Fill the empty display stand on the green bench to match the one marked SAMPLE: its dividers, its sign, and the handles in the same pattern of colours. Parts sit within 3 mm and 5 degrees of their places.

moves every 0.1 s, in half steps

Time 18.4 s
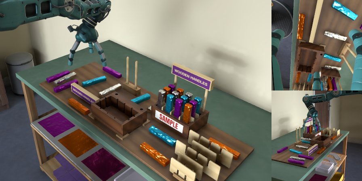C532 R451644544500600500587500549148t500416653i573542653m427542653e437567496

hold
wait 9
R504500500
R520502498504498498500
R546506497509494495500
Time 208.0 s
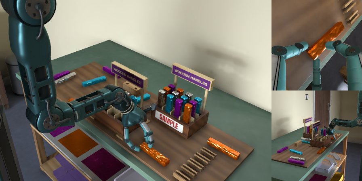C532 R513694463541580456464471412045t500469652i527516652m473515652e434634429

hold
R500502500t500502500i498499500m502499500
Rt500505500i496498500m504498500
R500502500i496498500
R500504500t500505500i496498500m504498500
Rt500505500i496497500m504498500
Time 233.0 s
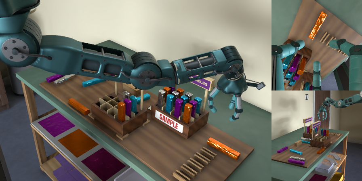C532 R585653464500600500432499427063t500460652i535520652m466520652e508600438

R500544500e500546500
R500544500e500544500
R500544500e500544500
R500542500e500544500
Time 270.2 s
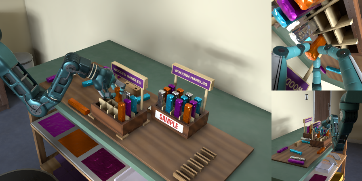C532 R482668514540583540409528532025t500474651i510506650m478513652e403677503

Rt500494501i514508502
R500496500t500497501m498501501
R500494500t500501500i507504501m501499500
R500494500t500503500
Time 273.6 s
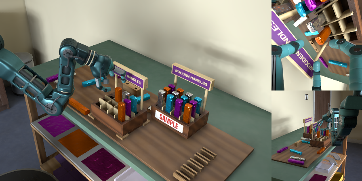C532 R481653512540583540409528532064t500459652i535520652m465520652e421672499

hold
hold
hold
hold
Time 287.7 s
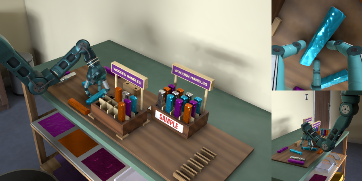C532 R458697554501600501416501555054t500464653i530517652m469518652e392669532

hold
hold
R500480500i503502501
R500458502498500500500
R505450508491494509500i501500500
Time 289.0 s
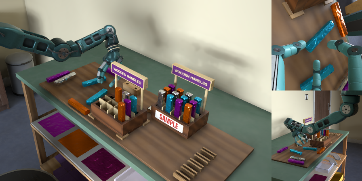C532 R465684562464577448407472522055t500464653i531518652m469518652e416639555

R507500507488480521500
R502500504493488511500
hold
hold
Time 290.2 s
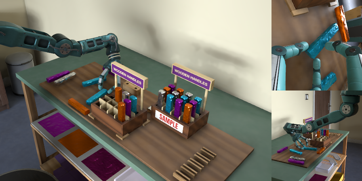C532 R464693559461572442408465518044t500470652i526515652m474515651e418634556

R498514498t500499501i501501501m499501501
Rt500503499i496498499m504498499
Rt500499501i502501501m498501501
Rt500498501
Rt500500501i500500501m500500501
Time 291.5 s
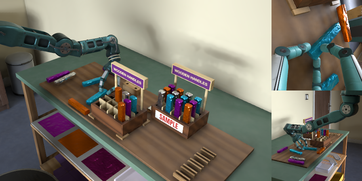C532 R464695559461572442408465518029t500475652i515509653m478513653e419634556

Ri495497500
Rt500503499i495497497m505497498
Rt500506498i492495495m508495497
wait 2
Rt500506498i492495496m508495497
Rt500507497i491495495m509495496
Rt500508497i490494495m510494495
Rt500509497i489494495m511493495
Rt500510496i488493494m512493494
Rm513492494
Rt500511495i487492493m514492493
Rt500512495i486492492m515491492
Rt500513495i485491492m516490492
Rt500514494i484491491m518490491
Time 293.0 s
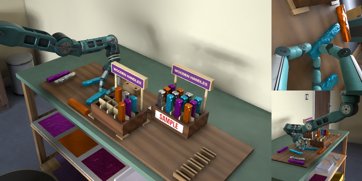C532 R464694559461571442408465518024t500477652i513507651m480512652e419633557

R500502500m519489490
R500496500t500515493i483490490m520488489
R500490500t500516493i483490490
R500482500t500517492m521488488
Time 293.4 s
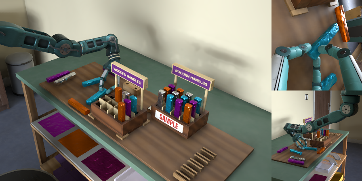C532 R464693559461571442408465518023t500477652i511506651m480512652e418635556

R500476500
R502470502i486492492m521487488
R502466502t500515493i491495495m518489490
R500462500t500512495i496497498m515490492
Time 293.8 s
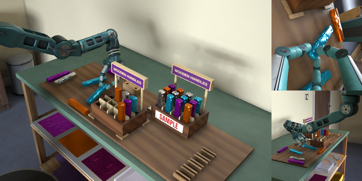C532 R464687559461572442408465518019t500477652i507504649m480512652e418636556

R500462498i498499499m515489492
R500464500m515489492
R500470500m514489492
R498484500i499499500m514488492
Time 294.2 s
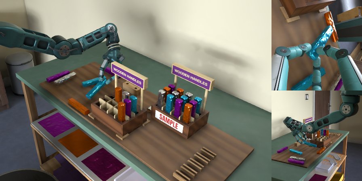C532 R464679559461572442408465518020t500477652i507504649m480512652e418636555

Rm514488492
Rt500513494m514487491
Rm514487491
R502496500502500500500t499513494m514487491
R514478498514500496500t499513494m513486491
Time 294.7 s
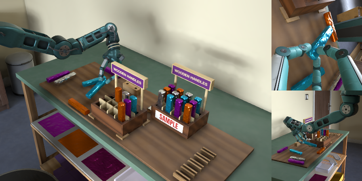C532 R464679559461572443408465518020t500477652i507504650m480511652e418636555

R526456495525502493500t499513494i499499500m514486491
R536434494530504495500t499514494i500499500m514486491
R542418493526504501500t499514493i499499499m515485490
R548402495517506508500t499514494i500499500m514485491
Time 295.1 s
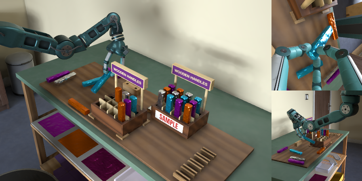C532 R470668559463582457407466513020t500477652i507504650m480511652e423632551

R547392493510508513500t499514494m514485491
R538386484506510513500t499515493i499499500m515484490
R531384472503512510500t499514494i500499500m514485491
R532386462504514500500t499514494m514485491
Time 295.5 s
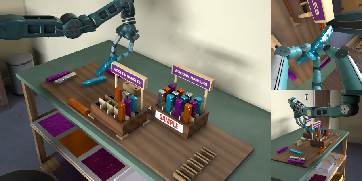C532 R480642555452581466412456518020t500477652i508504650m480511652e435605549

R537392452509514491500t499514494m514485491
R547410436514512482500t499514494m514485491
R558426421521512475500m514485491
R560450407529512473500m514485491
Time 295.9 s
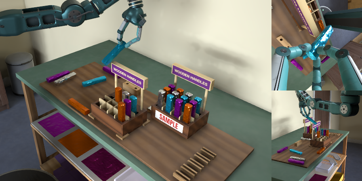C532 R490622542460589480409464522020t500477652i508504650m480511652e440591538

R556470393537512470500t499515493i499499500m515484490
R545492384543512471500t499515493m515484490
R531506380549512472500t499517492i498498499m517482488
R511524380553516470500t499518491i496497498m518481487
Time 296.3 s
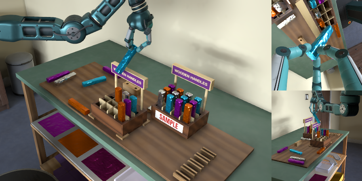C532 R500619519480597513405478522020t500477652i508504650m480511652e444601513

R487538387551522470500t499519490m519480485
R464544413535524468500t499518491i496497498m519481486
R452540445514524466500t499518491i497497498m518481487
R446540464504524467500t499518491m518481487
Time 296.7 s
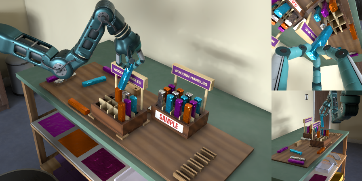C532 R496627501506592538406493532019t500477651i507504650m480511651e435627493

R435544473502518462500t499518491i497498498m518481487
R425548478501510454500t499518491m518480487
R434550487505500451500t499518492m518480487
R466550500513484456500t499518491m518480487
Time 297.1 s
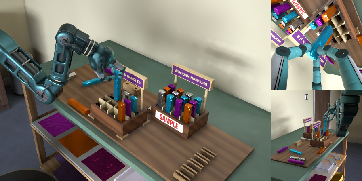C532 R482637495542582538413525543019t500477652i508504650m480511651e415654490

R493550509517478470500t499518491m518480487
R503554508510486485500t499518491m518480487
R502546504504496496500t499516493i498498499m515482489
R500522500t499512495i500499500m512486492
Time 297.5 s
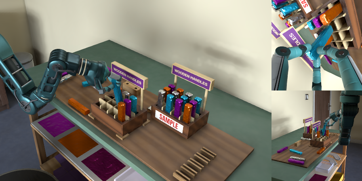C532 R481648496549572549413535536020t500477652i508504650m480511651e401665491

Rt499512495m512486492
Rt499514494m514485491
Rt499514493m514485491
R502502502t499514493m514485491
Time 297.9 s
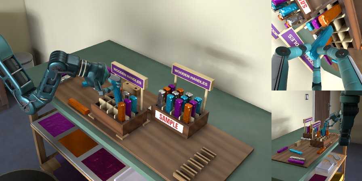C532 R481648496549572548413535536020t500477652i508504650m480511651e401665491

R502504502502500500500t499514493m514485491
R500504502t499514494m514485491
R500504500t499514494m514485491
R500504500t499514494m514485491
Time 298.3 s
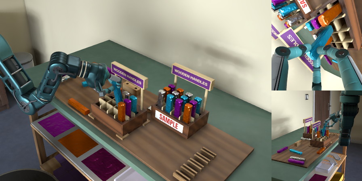C532 R481649496549572549413535536020t500477652i508504650m480511651e400666492

R500508500502500500500t499514494m514485491
R498508498t499514494m514485491
R496506496t499514494m514485491
R496504496498500500500t499514494m514485491
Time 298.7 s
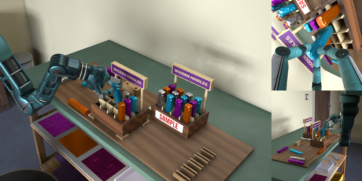C532 R481651496549571550414534537020t500477652i508504650m480511651e399667492

R498504500t499514494m514485491
R502506504496500502500t499514494m514485491
R507506505494500505500t499514494m514485491
R507504507495500507500t499514494m514485491
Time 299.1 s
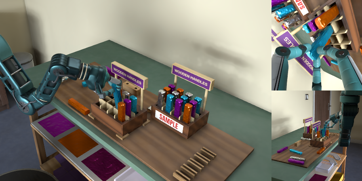C532 R481652496548574548413534536020t500477652i508504650m480511651e399666492

R507504507495500507500t499514494m514485491
R507504507494500505500t499514494m514485491
R505504508494500505500t499514494m514485491
R505506506494500505500t499514494m514485491
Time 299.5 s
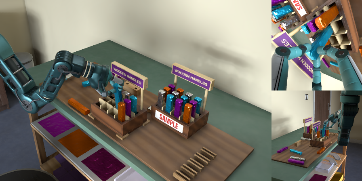C532 R482653498545577545411531534020t500477652i508504650m480511651e402665493

R505506506496500504500t499514494m514485491
R504506504496500504500t499514494m514485491
R504506504496500502500t499514494m514485491
R504506504496500502500t499514494m514485491
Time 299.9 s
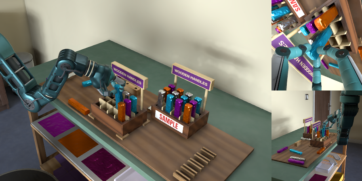C532 R483655499542580542411530533020t500477652i508504650m480511651e403665494

R502506504496500504500t499514494m514485491
R503506506496500504500t499514494m514485491
R505506506496500502500t499514494m514485491
R504506504t499514494m514485491
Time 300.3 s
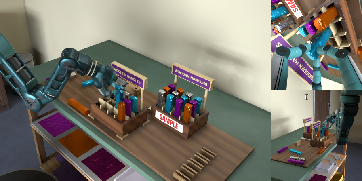C532 R484656500540582541410528533020t500477652i508504650m480511651e404664496

Rt499514494m514485491
Rt499514494m514485491
Rt499514494m514485491
Rt499514494m514485491
R500504500t499514494m514485491
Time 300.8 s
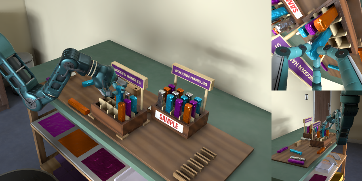C532 R485657500540582540410528532020t500477652i508504650m480511651e404664496

R498512500t499514494m514485491
R498520498t499514494m514485491
R498526498t499514494m514485491
R498530498t499514494m514485491
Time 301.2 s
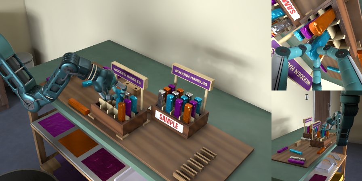C532 R484662500540582540410528532020t500477652i508504650m480511651e402666496

R498528500t499514494m514485491
R498524500t499514494m514485491
R500518500t499514494m514485491
R500514500t499514494m514485491
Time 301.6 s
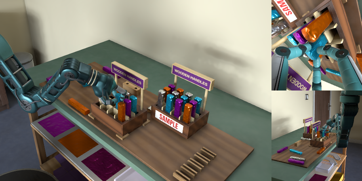C532 R484666500540582540410528532020t500477652i508504650m480511651e398668497

R500510500t499514494m514485491
R500506500t499514494m514485491
Rt499514494m514485491
Rt499514494m514485491
Rt499514494m514485491
Rt499515493m514484490
Rt500509497m509491496
Rt500501500m501499500
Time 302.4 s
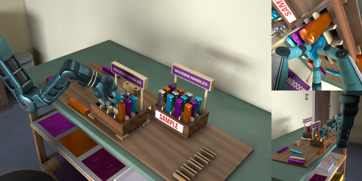C532 R484667500540582540410529532020t500477652i508504650m480511651e398668498

Rt500499500i501500500m499500500
Rt500499499i502501500m499501499
Rt500499499m500500499
hold
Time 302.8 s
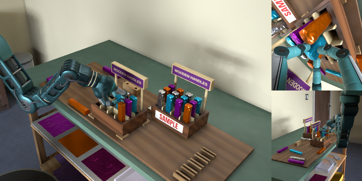C532 R484667500540582540410528532024t500475652i509505650m478513652e398668498

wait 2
Rt500496501i507504501m496502501
R500498500t500494501i513508502m495503501
R500496500i513508502
Rt500499500m499501500
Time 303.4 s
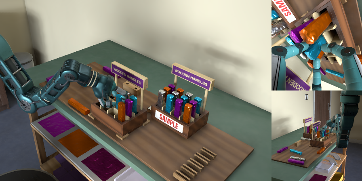C532 R484667500540582540410528532039t500469652i520511652m474515652e398668498

R500496500t500502500i505503501m501499500
R500494500
R500492500
R500490500
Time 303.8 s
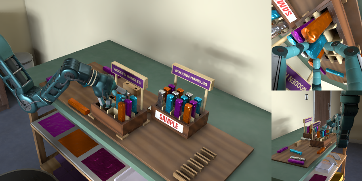C532 R484666500540582540410528532041t500471652i525514652m475514652e398668497

R500488500
R500488500
R500486500
R500482500
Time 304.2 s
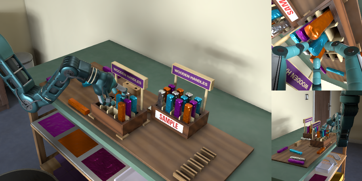C532 R484663500540582540410528532041t500471652i525514652m475514652e400667497

R496472496
R493468493500500502500
R495478494
R498492498
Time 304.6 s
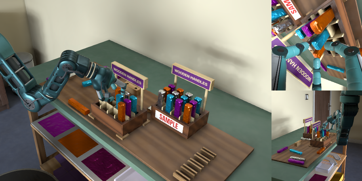C532 R483658499540583540410528533041t500471652i525514652m475514652e403665495

hold
hold
R498484516511512505500
R496466535521522510500
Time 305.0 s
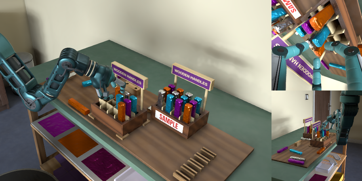C532 R483655501540581542411524539041t500471652i525514652m475514652e404665496

R495452549534528512500
R497446561542534513500
R496440569552538516500
R495436577560538517500
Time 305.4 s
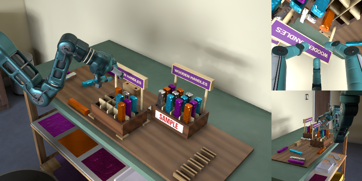C532 R482643515545568557424496565041t500471652i525514652m475514652e410661499

R497440581564538515500
R499446583566538511500
R501454584568536511500
R499462585570534510500
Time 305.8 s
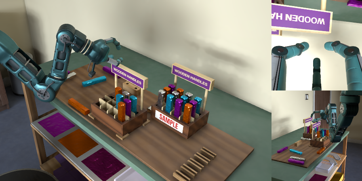C532 R482631534559540570445456571041t500471652i525514652m475514652e412660506

R499470581570534512500
R497478579568532515500
R497488577566532519500
R496498573567532525500
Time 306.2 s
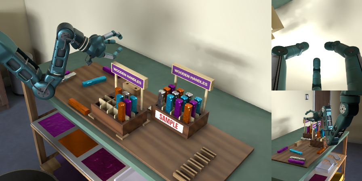C532 R482627551573513567469419550041t500471652i525514652m475514652e407664516

R496508571566532529500
R493516567562534531500
R493524565558534536500
R491532567557536538500
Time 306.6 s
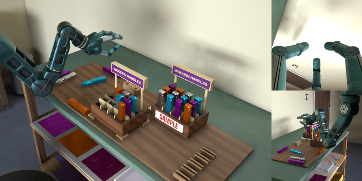C532 R481630565587506550500401512041t500471652i525514652m475514652e401667525

R489540568553540540500
R487544566551542541500
R485548566549544541500
R482552568545546541500
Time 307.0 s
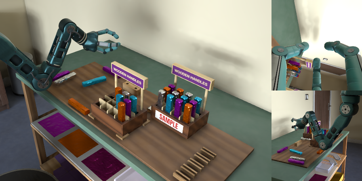C532 R479641579595519524526408470041t500471652i525514652m475514652e396666535

R480556569543548541500
R478558569541552540500
R476560569538556538500
R474562569534558536500
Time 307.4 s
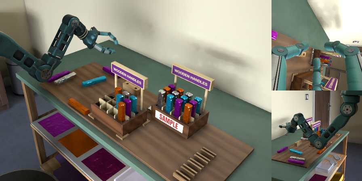C532 R474653592592540498530428438041t500471652i525514652m475514652e394662547

R470566570532560535500
R466568570532562531500
R464570572529566525500
R464570570526568519500
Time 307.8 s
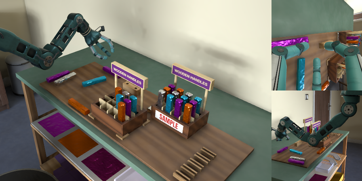C532 R466670608569564467503451413041t500471652i525514652m475514652e393654561

R467564564523562511500
R470558554521554504500
R475548543516544498500
R481538532514534496500
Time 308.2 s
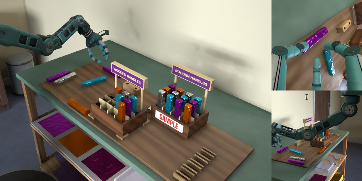C532 R460681618553570453473462412041t500471652i525514652m475514652e393642572

R490520517510518497500
R497506506504506500500
hold
hold
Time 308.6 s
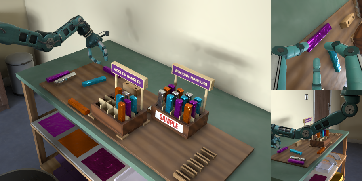C532 R458683621550572451464465413041t500471652i525514652m475514652e393638575

hold
hold
R506512497t500498500i502501500m498501500
R510524497
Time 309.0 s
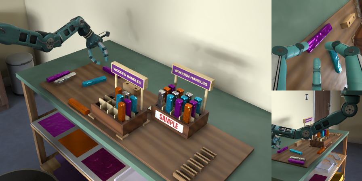C532 R459685620550572451465465413042t500471652i525514653m475515652e393638575

R511530495i502501500
R509530495
R508528495
R506526495
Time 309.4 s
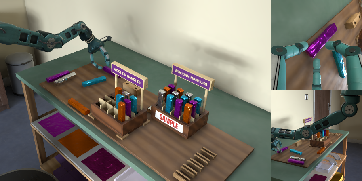C532 R461692619549572451464465413045t500469652i527516653m473515652e394638575

R504520496
R504516496
hold
R502504500
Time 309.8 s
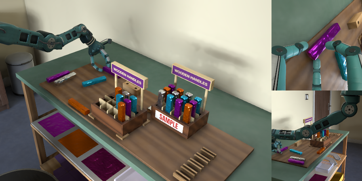C532 R461694619550572451465465413045t500469652i527516653m473515652e395638574

R500502500
hold
hold
Rt500502500i497498500m501499501
R500502500t500505500i495497500m503498500
